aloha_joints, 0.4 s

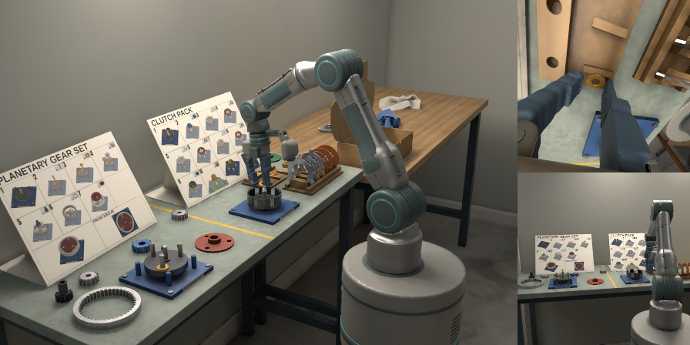R joints 15 25 98 -1 64 -102, 521 -138 22, -14 3 -99, -99 6 14, 34. Torso joints 19. Base. Camera -450 1593 838, 46 -81 -36, -87 -49 -2
[0.269, 0.444, 1.716, -0.013, 1.125, -1.775, 0.38, 0.019, 0.000, 0.000, 0.000]

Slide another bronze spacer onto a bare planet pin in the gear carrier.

[0.270, 0.445, 1.717, -0.012, 1.124, -1.776, 0.29, 0.019, 0.000, 0.000, 0.000]
